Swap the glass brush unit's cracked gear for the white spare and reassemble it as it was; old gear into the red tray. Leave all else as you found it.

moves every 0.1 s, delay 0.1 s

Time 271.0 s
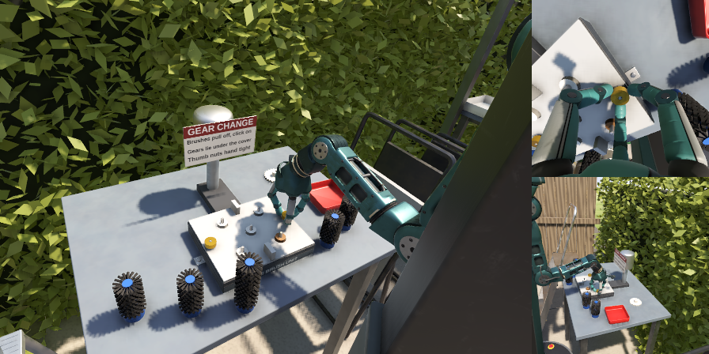C535 R528641412500600500588500453026t500478652i518511653m482510652e582596350

R500500501499455500500t500506498i491495496m508496496
R500500501499455500500t500519491i476486485m523487486
R499500501500455500500t500530482i464479471m534480472
R499500500500456500500t500532480i463478468m536479469
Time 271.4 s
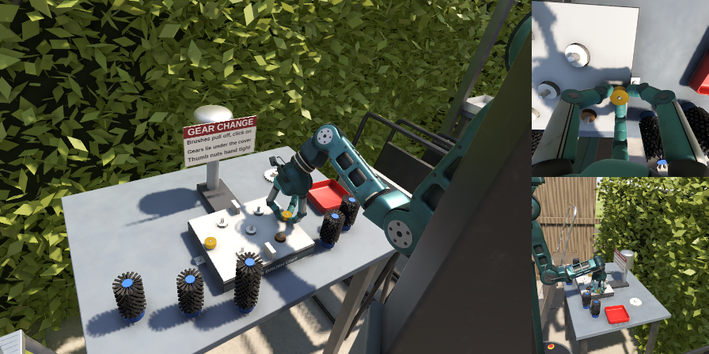C535 R528641412500600500599500516021t500480652i516509652m485509652e579595357

R499499500500459500500t500531480i464479469
R499499500500474500500m535480470
R499499499500490500500
Rt500530481
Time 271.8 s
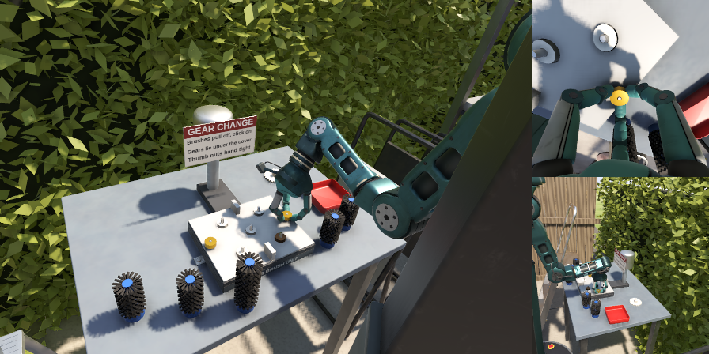C535 R528641412500600500580500560020t500480651i516509651m485509651e575593365

hold
Rt500524486i471483479m528484479
R499498499t500509497i489494495m510494495
Rt500499500i501500500m500500501
R499498499t500499500m499500500
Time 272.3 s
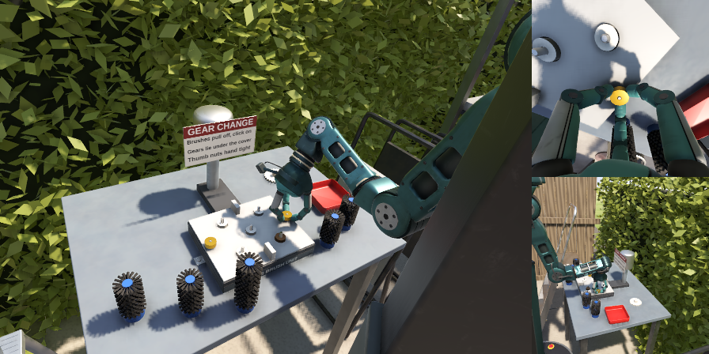C535 R528641412500600500580500560022t500479652i516509652m484509652e575593365

R499498500500503500500t500498499i501500499m499501499
R499499500500515500500t500498499i501500499m499501499
R500500502500526500500t500497500i502501499m498501499
R502500513500520500500t500499500
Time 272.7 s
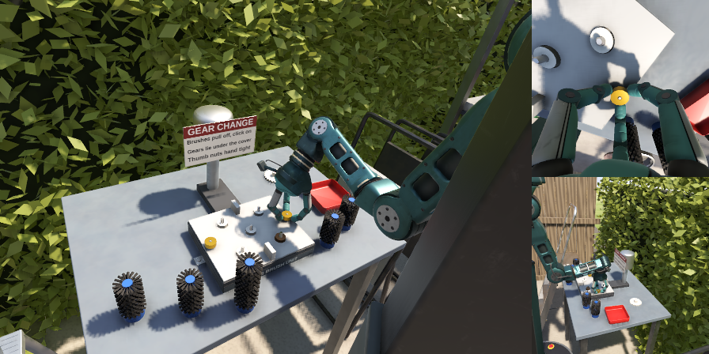C535 R528641412500600500587500549028t500477651i518511652m481511652e575593364

R505500520m499501499
R512500498
R513500471
R492501470t500504499
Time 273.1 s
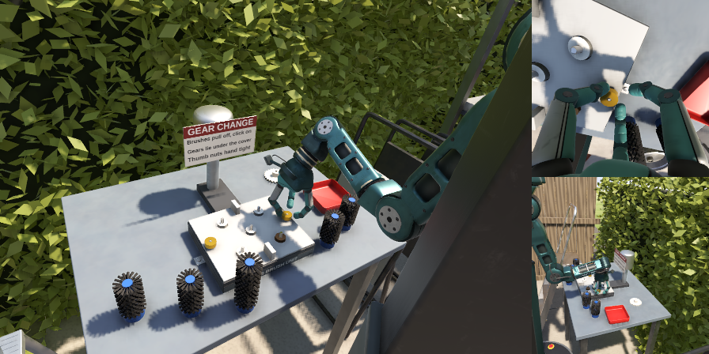C535 R530640414499600500593501538035t500470653i520512651m480512651e577594364

R471501491500500499500t500508498m501500500
R482499518t500502499
R510501531i493496498
R525500508i498499500m502499500
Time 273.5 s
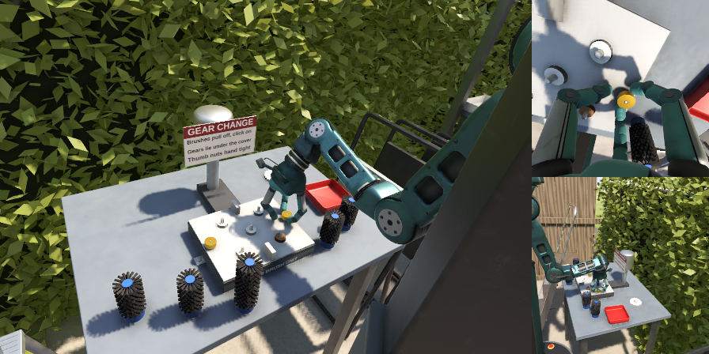C535 R526640413500600499593500537034t500477651i521512652m475514652e575594363

R521500476t500499501m506497499
R494501471i501501500m501499500
R472501491t500506499
R481499519
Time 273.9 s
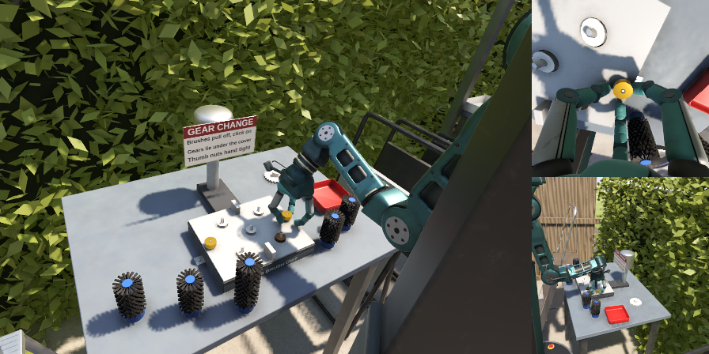C535 R528640409500600501593500537036t500475652i526515653m480512652e578595359

R510501531i494497498
R525500508t500499500i498499500m500500499
R521500476t500499500m504498498
R494500472i501500501m501500500
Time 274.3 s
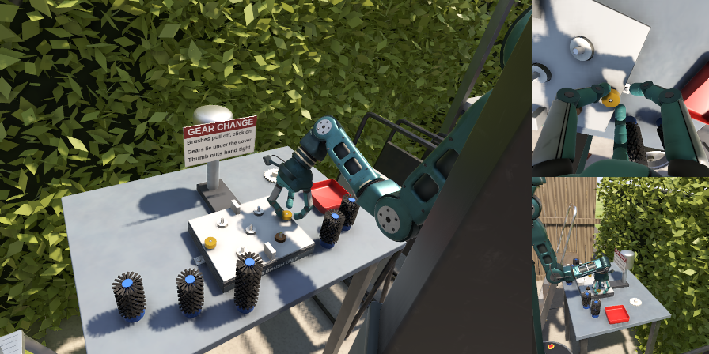C535 R530640414499600500593501537036t500471653i521512652m478513652e577594364

R471500491t500506498i501500500
R481499519t500501499
R510501531i495497498
R525501508t500499501
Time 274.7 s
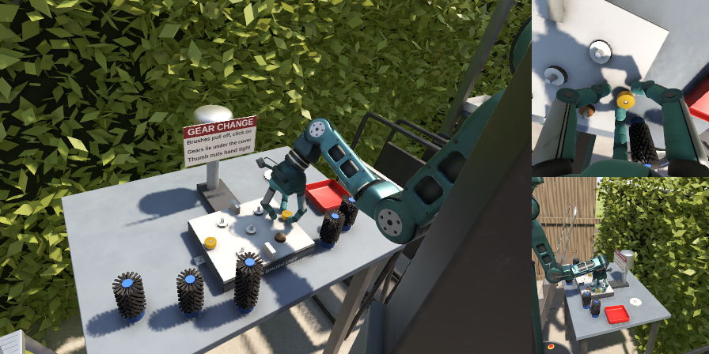C535 R526640413500600500593500537037t500475651i523513652m475515653e575593363

R521500475
R494499472i501500500
R471500491t500505499
R481499520t500501499m499500500
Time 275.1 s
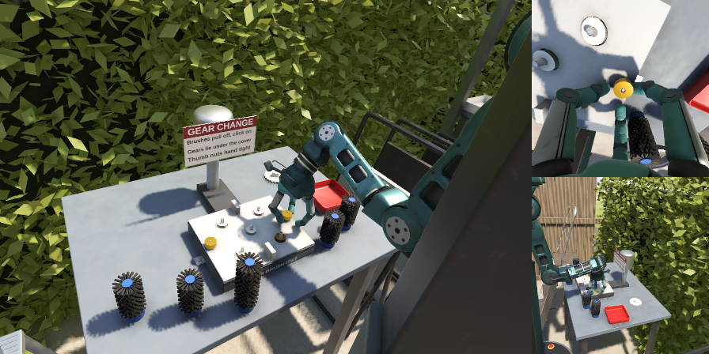C535 R528640409500600500593500537038t500474653i527515653m478513652e578595359

R507501533i495497499
R514501516
R506500489m504497499
R501499481
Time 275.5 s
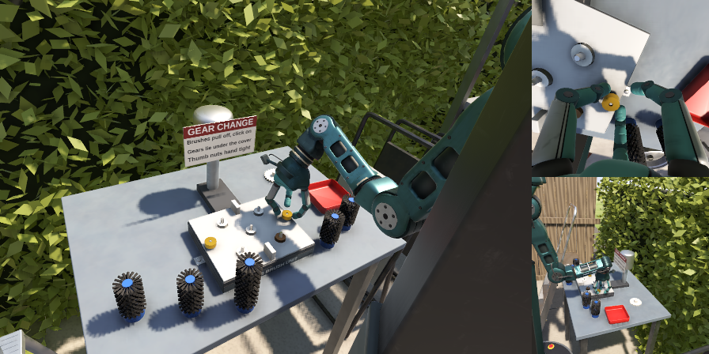C535 R528641416500600499593500537037t500474652i523513652m476514653e575593365

hold
Ri501500500
hold
Rt500499501
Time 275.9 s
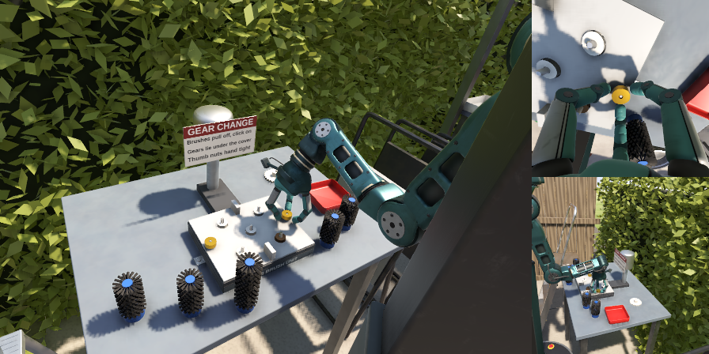C535 R528640412500600500593500538035t500474652i523513652m478513652e577594362

Rm499500500
hold
R501499499
hold
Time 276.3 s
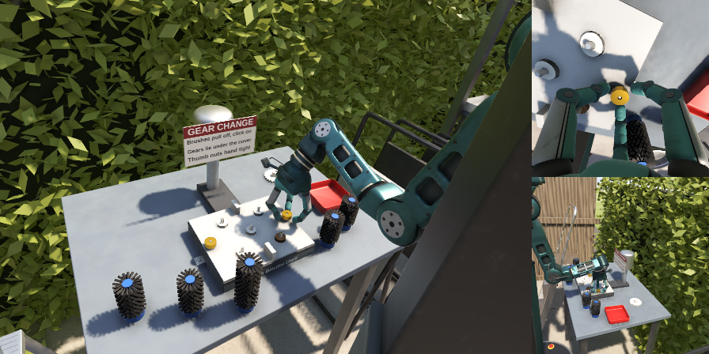C535 R528640412500600500593500538037t500473653i523513652m477513652e577594362

hold
R502500514
R505500522
R512499498
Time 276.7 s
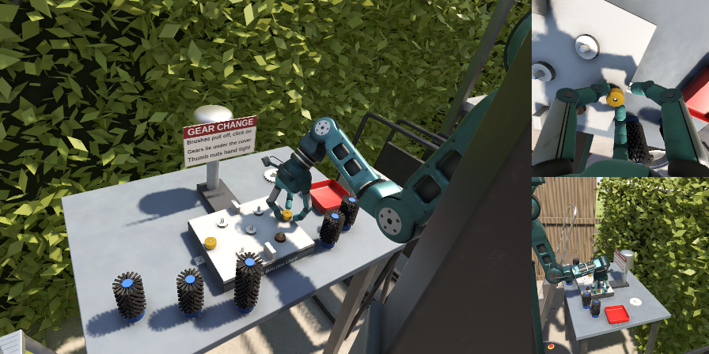C535 R529640415500600500593500538037t500473653i523513652m477513652e576594363

R513500469
R491501470t500503499
R470500492t500506498
R482499520t500502499
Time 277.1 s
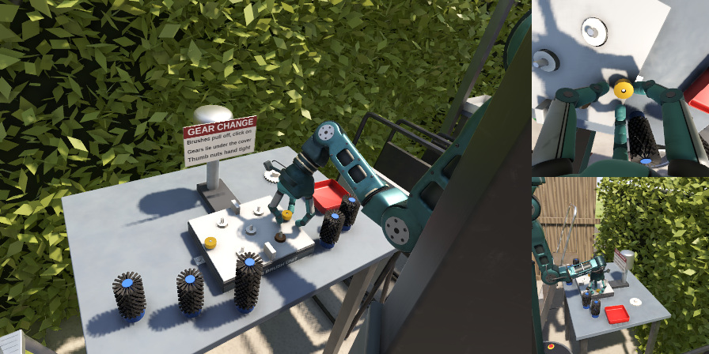C535 R528640409500600501593500537040t500473653i527515654m477513652e578595359

R511500532i495497499
R526500507i498499500
R521500474m504498499
R493500471m501499500
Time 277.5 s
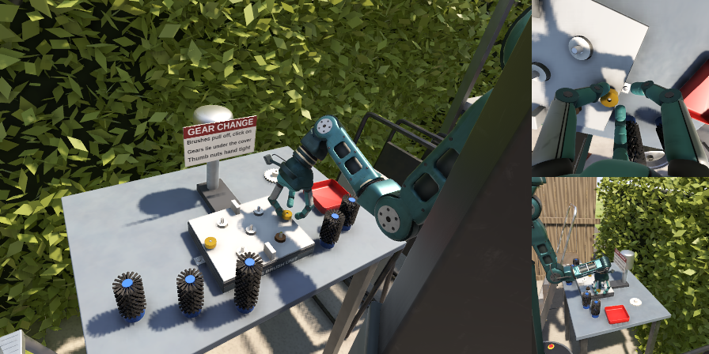C535 R530640414499600500593501537040t500469653i523513653m476514653e577594364

R470500491
R482499520
R510501532i495497498
R525501507i499499499
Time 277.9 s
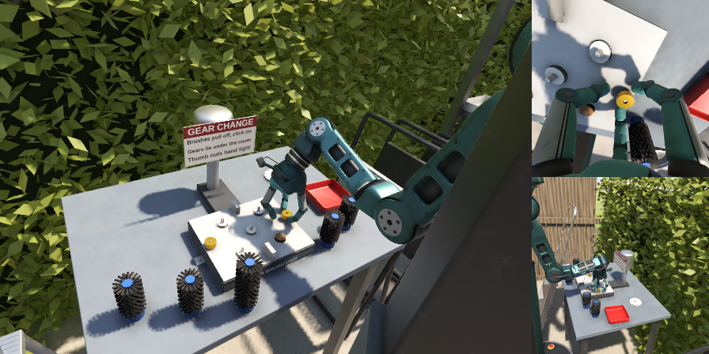C535 R526640414500600500593500537039t500474652i523514653m474515653e575593363

R521500474m503498499
R494499471
R470500492
R481500521
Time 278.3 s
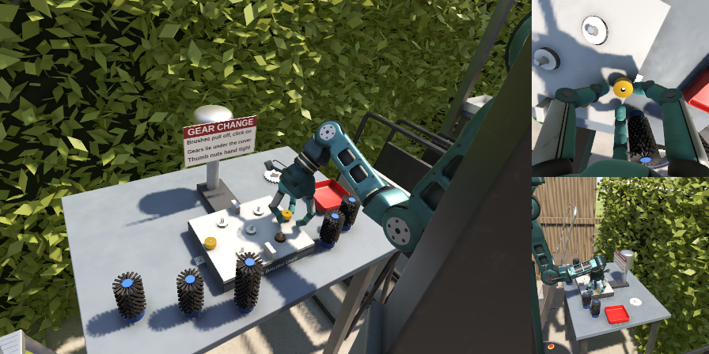C535 R528640409500600501593500537040t500473652i527516654m477513652e578595359

R510501532
R526500507
R521500474
R493499471t500501500
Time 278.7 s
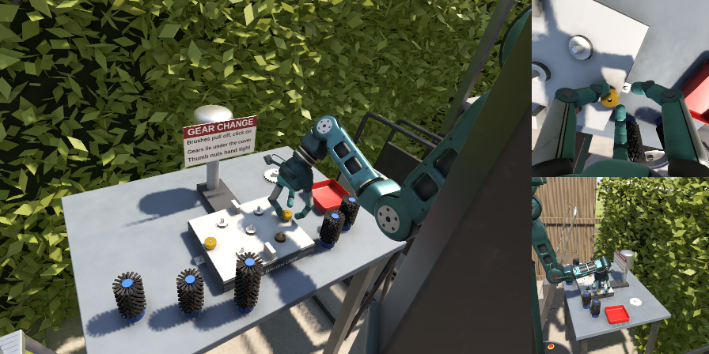C535 R530640414499600500593501537040t500469653i523514652m477513652e577594364

R470500492t500506499
R481500521t500501500
R511502533i495497499
R526500507i498499500m501500500
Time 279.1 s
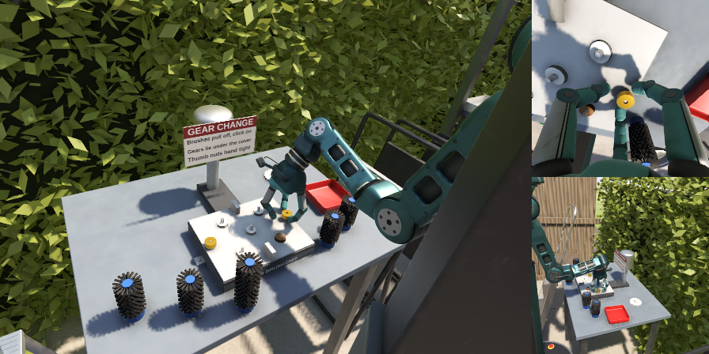C535 R526640414500600500593500537039t500474653i524514653m474515653e575593363

R521500473
R493499471
R469499493t500505498
R481499521
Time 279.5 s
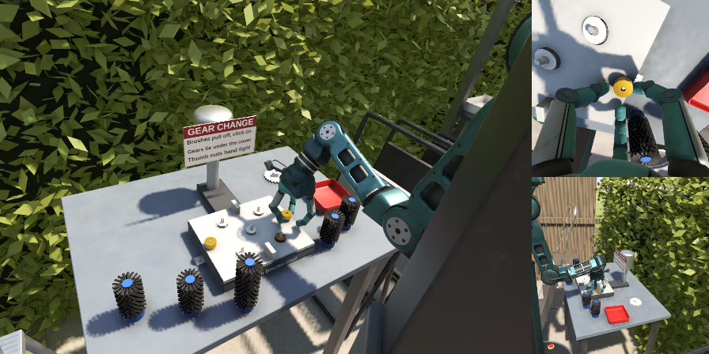C535 R528639409500600501593500537040t500473653i527515654m477513653e578595359

R509502533i495497498
R515501515i499499499
R506500488t500500501m504497499
R501499481
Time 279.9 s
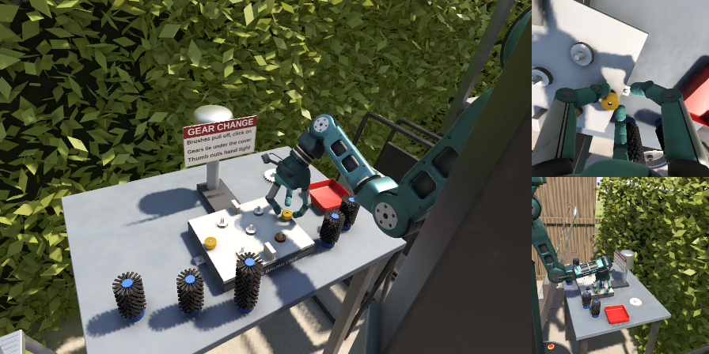C535 R528640416500600499593500538037t500474652i522513652m476514653e575593365

hold
hold
R499501501
R500501501t500504500i498499500m503499500
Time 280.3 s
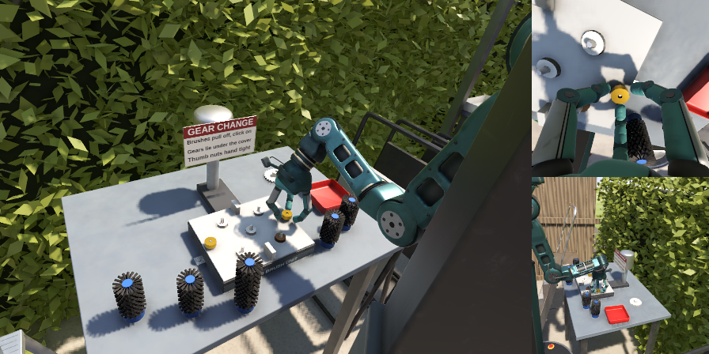C535 R528639412500600500593500538036t500474653i523513652m477513653e577594362

R501501500t500506500i496498500m504497500
R501501499t500506500m504497500
Rt500501500i496498500m505497500
Ri496498500m505497500
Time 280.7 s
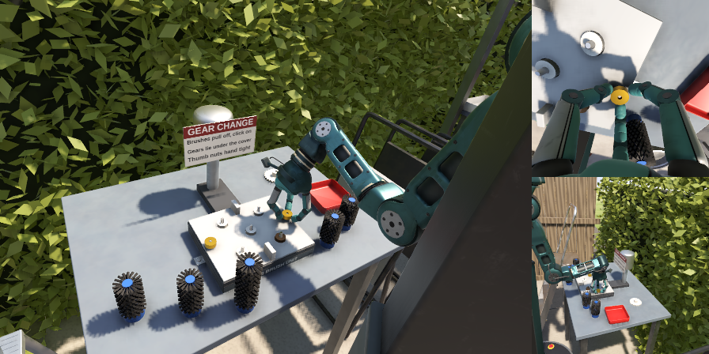C535 R528640412500600500593500538028t500478653i519511652m481511653e577594362

Rt500500499i496498500m505497500
R500501501500499500500t500505498i497498498m504498498
R500500500500493500500t500512496i490494495m511494494
R500499500500486500500t500517493i484490491m517490489
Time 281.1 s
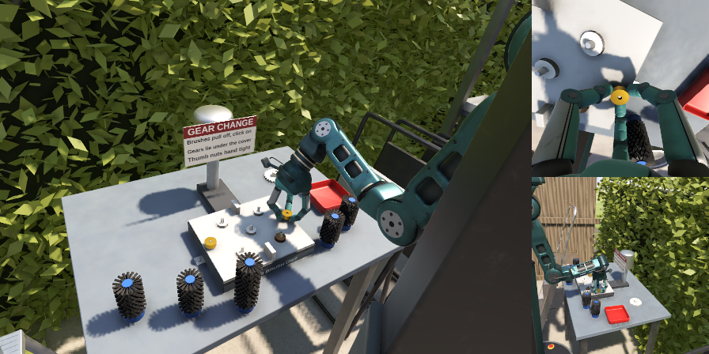C535 R528640412500600500592500539024t500478653i518510652m483510653e577594362

R500498500500483500500t500517493i482489490m519489489
R500497500500483500500
R500497500500489500500t500515493
Rm519489489
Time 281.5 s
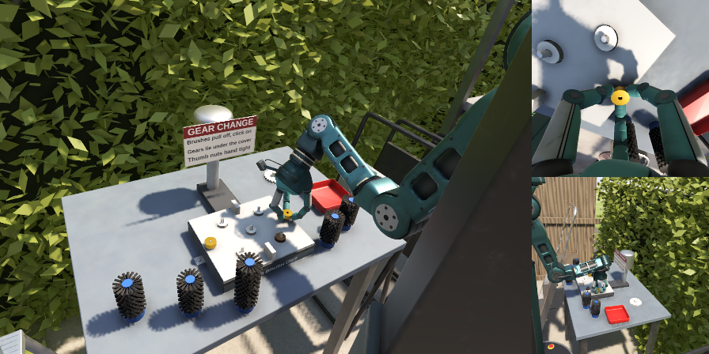C535 R528639412500600500580500559022t500480652i517510652m484509652e575593365

hold
R500500500
hold
hold
R501488501500501500500
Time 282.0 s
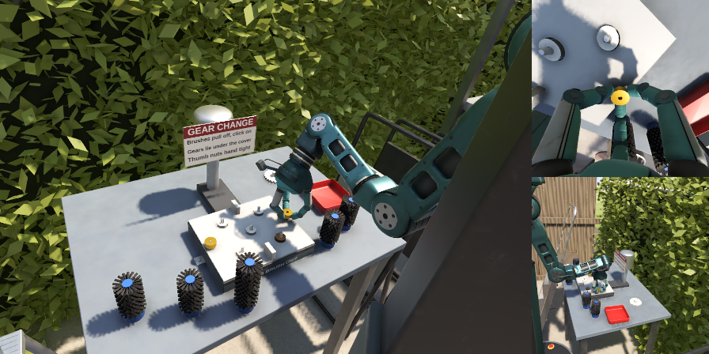C535 R528639412500600500580500560022t500480652i517510652m484509652e574593366

R501478503500504500500
R501484510500509500500
R501497516499515500500
R502504519499518500500
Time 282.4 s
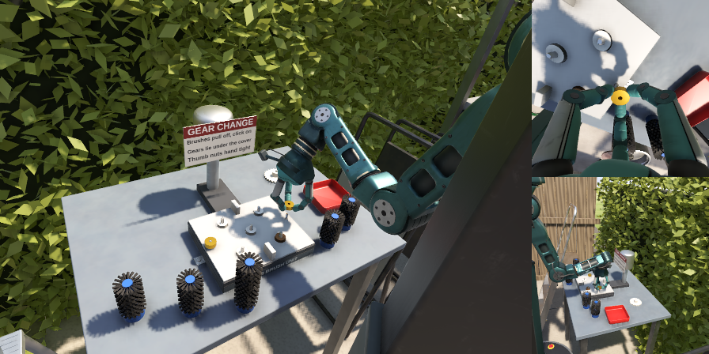C535 R529633415500600500585500553022t500480652i517510652m484509652e574592367

R502505520500518500500
R502506520500518499500
R502506519500518500500
R502505519501518500500
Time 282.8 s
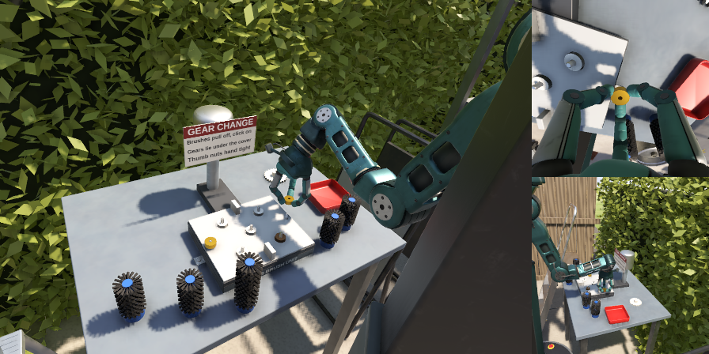C535 R530636423500600499596500528022t500480652i517510652m484509652e574591370

R501505519501518500500
R501505519500518500500
R502505519500518500500
R502506519500518500500
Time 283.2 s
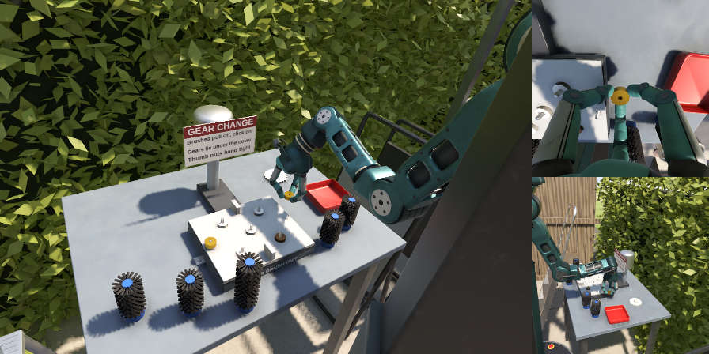C535 R530638431500600499600500501022t500480652i517510652m484509652e574591372

R502508518500517500500
R501518514501513500500
R501527508501509500500
R501527503
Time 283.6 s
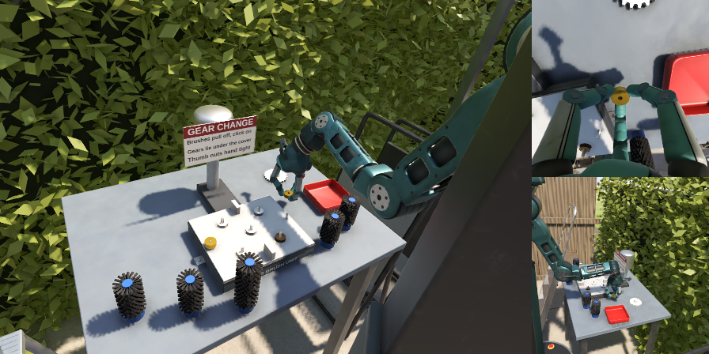C535 R531644438500600499598500479022t500480652i517510652m484509652e574590374

R500520501
R500510500
hold
hold
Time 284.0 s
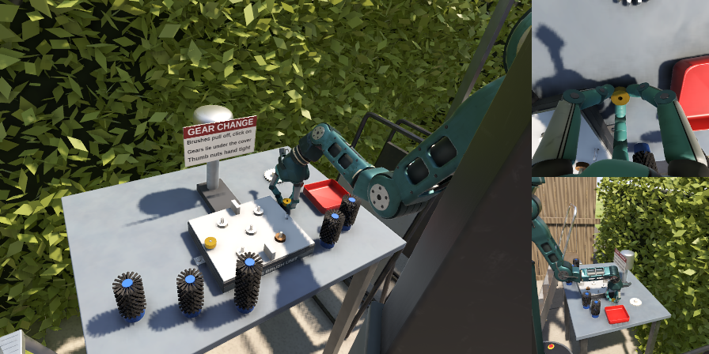C535 R531651439500600499597500477022t500481652i517510652m484509652e574590375

hold
Rt500511495i487493493m514491492
R500500500t500504499i495497498m505497498
Rt500499500i501500500m499500500
Rt500499500
Rt500498500i501501500m499501500
Rt500498500i502501500m498501500
Rt500495500i505503500m494503500
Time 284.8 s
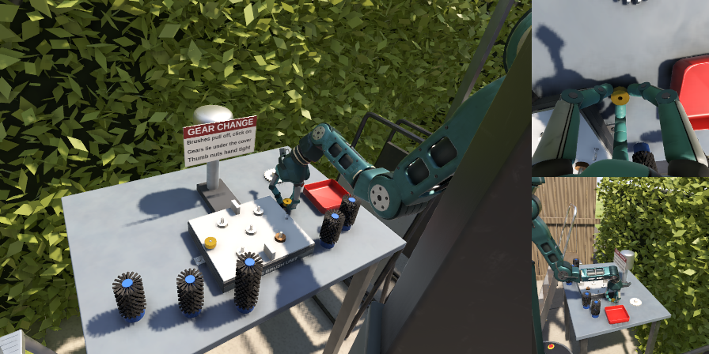C535 R531651439500600499597500477027t500478653i519511652m482511653e574590374

Rt500490499i510506500m490506499
R500496500t500488499i511506500m489507499
R500491500t500491500m492505500
R500482500
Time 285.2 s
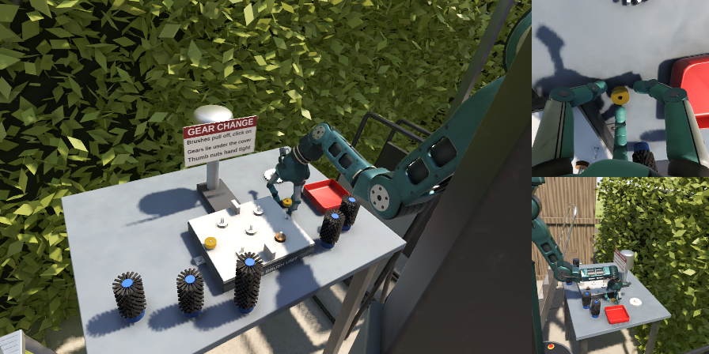C535 R531650439500600499597500477049t500467652i528516652m472516652e574590374

R498474498
R493467490
R486465479500499500500
R479474467500498500500
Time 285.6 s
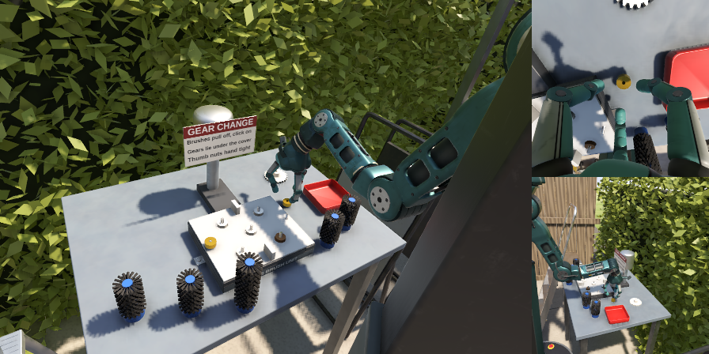C535 R529638436500600499597500478055t500464653i531518652m469518652e574590373

R474487459
R472494456499498500500
R471495457500498500500
R470496459500498500500
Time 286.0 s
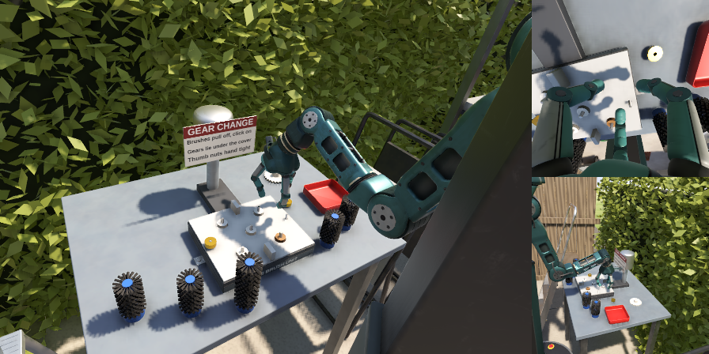C535 R518632419500600499598500481055t500464653i531518652m469518652e572593365

R468496459500498500500
R465496461500498500500
R464496462500498500500
R462495464500498501500
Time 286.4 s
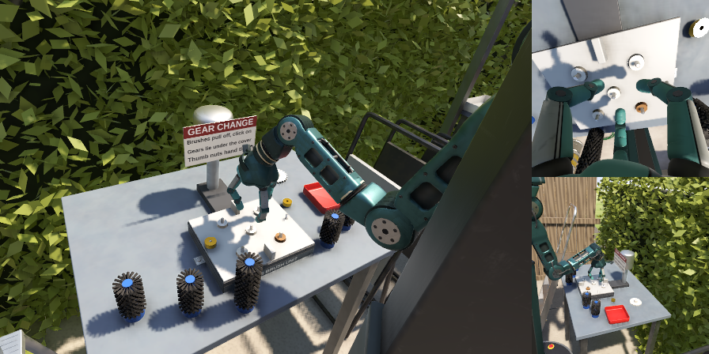C535 R503631402501600500599500483055t500464653i531518652m469518652e569593359

R462495465499497501500
R462497466
R464500468500498500500
R474509477
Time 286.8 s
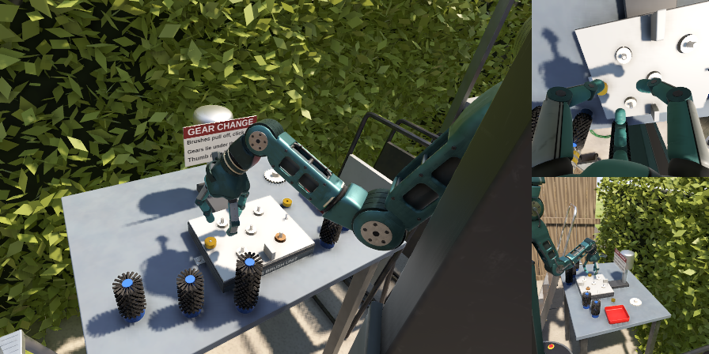C535 R485629386500600500599500487055t500464653i531518652m469518652e559591356

R486516487
R495513495
R499505499
R501501500
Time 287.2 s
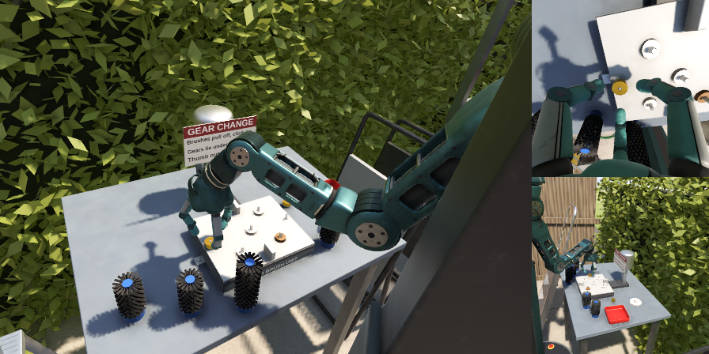C535 R481634382501600500599499487055t500464653i531518652m469518652e558591355

hold
R500501500t500503500i498499500m502499500
R500506500t500505500i496498500m504498500
R500512500t500505500
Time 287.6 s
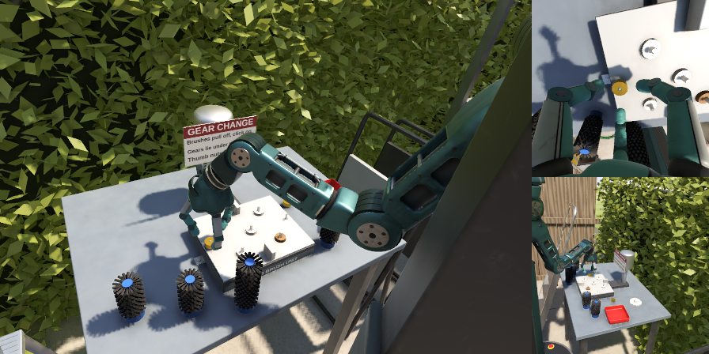C535 R481635382500600500599500487053t500466653i530517652m470517652e558591355

R500516500t500505500i496498500m504498500
R500515500t500505500i496498500m504498500
R500510500t500505500i496498500m504498500
Rt500505500i496498500m504498500
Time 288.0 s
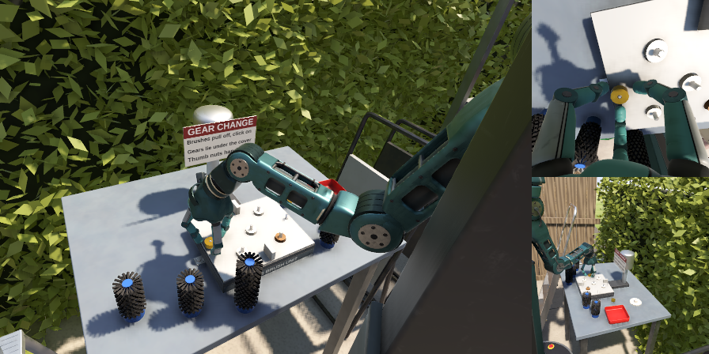C535 R481641382500600500599500487041t500472653i525515652m475515652e559591355

Rt500505500i496498500m504498500
Rt500505500i496498500m504498500
Rt500505500i496498500m504498500
Rt500501500i496498500m504498500
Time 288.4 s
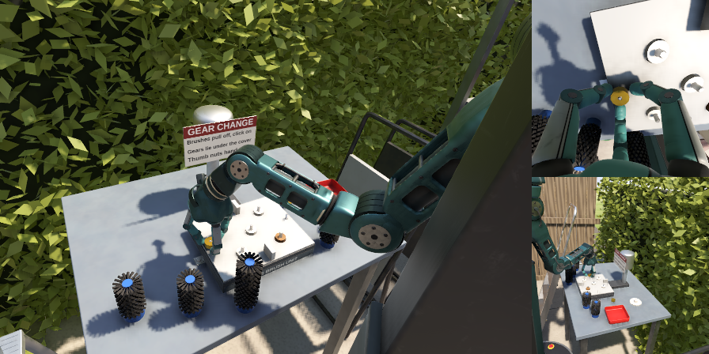C535 R481641382500600500599500487031t500478653i521512652m479512652e559591355

Ri496498500m504498500
R501500500500496500500i496498500m504498500
R501500500500477500500i496498500m501500500
R501500501500456500500t500508497i493496497m508496496
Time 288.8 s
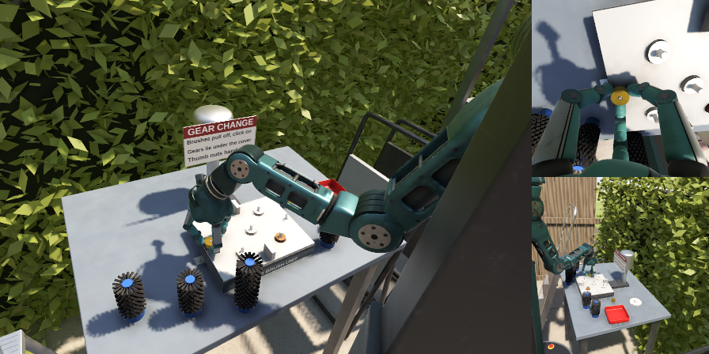C535 R481641382500600500600500493026t500478653i518510653m482510653e559591355

R500500501500446500500t500521490i478487486m523487486
R499500500500444500500t500531481i467481473m534480473
R499499500500444500500t500534479i464479469m536479469
R499499500499444500500t500533479m535479470
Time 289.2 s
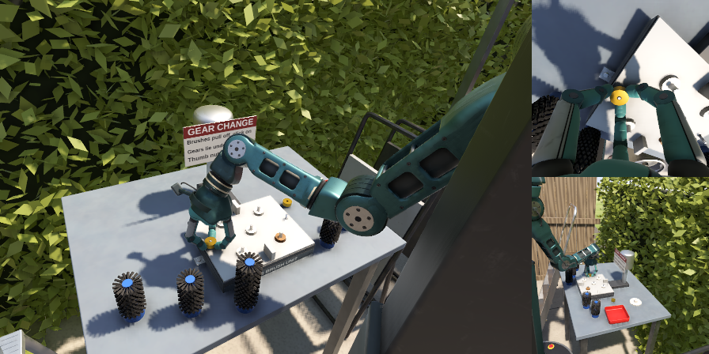C535 R481641383500600501576499565020t500480652i515509651m485509651e554588361

R499499499500444500500
R500498499500448500500
R500498498500467500500t500532480
hold
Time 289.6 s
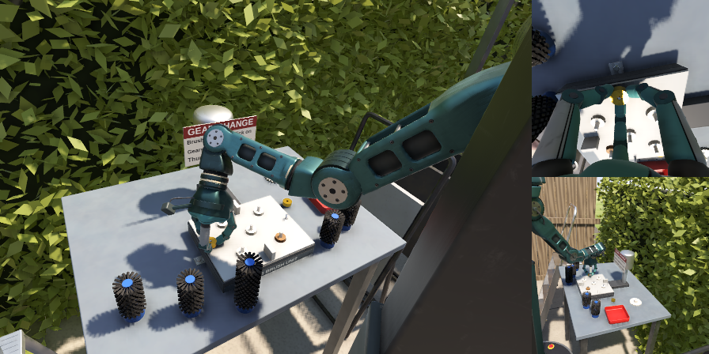C535 R481641383499600500510500600020t500480652i515509651m485509651e542579368

R501498498500498499500
hold
hold
Rt500526486i472483480m527483480
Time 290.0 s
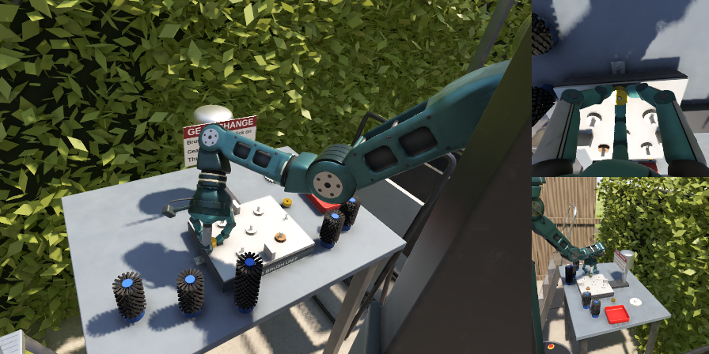C535 R481641383500600499505501600020t500480652i515509651m485509651e540577369

R501497498t500509496i490494495m510494495
Rt500499500i501500500m500500501
R500498498501502500500t500499500m499500500
R500498498501513500500t500499499i501500499m499501499
R500499499501524500500t500498499i501500499
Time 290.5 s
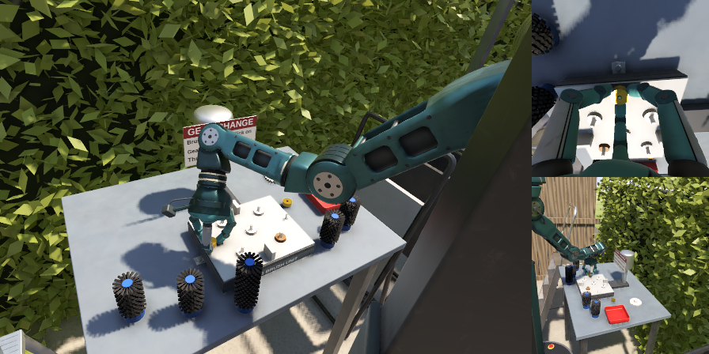C535 R481641383500600500506500600025t500478653i518510652m483510653e540577369

R501500499500529500500t500496500i502501499m498501499
R499500502500528501500t500497500i502501499m498501499
R493500512500518501500i502501500
R491500519501507500500i502501500m498501500
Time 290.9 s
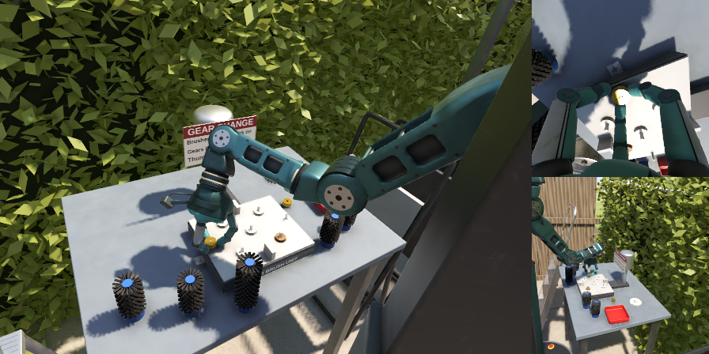C535 R481641383500600500545501590031t500475652i520511651m481511651e545582367

R510500506
R529500486t500501500
R513501472i500500501
R482501475t500506499
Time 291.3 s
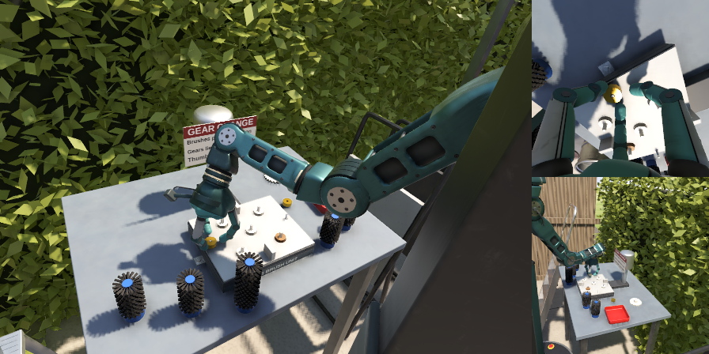C535 R483640384500600500547500588036t500470653i521512651m479512651e549585365

R473499503t500502500i498499500
R488501530t500500501i494497498
R515500522t500499500i498499499
R532500494
